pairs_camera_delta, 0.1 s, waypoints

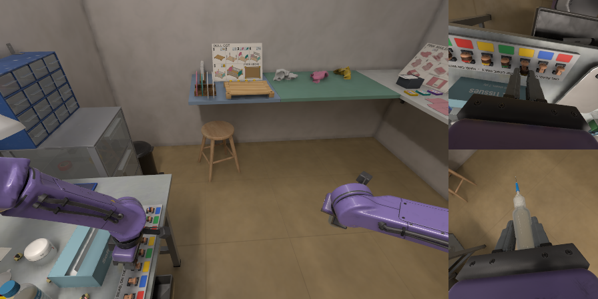R 335 184 624, 31 33 89, 86 31 -41, 34. L -265 318 603, -20 79 58, 3 60 -80, 17. Base. Camera 669, 0 -80 -60

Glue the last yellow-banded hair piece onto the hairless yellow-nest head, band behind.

R: position x=+0 y=+0 z=-1 rotation rx=-0.3 ry=+0.0 rz=+0.1 grip=-1 | L: position x=+0 y=+0 z=+0 rotation rx=+0.0 ry=+0.8 rz=+0.3 grip=-4 | base forward=+0 left=+0 turn_left=+0.0
